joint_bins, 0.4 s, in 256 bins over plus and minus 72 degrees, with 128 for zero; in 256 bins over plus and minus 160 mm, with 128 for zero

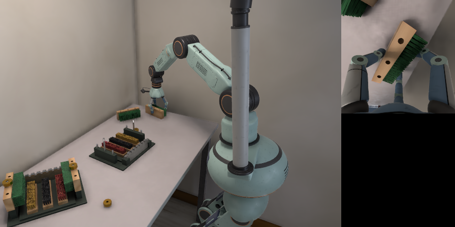R joints 29 53 70 4 50 74, 525 -311 37, 0 -1 -100, -27 -96 1, 70, tips 0 -39 149, 37 25 148, -37 25 148. Torso joints 277. Base. Camera -184 966 714, 39 -81 -44, -90 -44 2

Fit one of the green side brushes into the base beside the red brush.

128 127 128 128 129 128 99 128 128 128 129 128 129 127 128 129 128 128 128 128
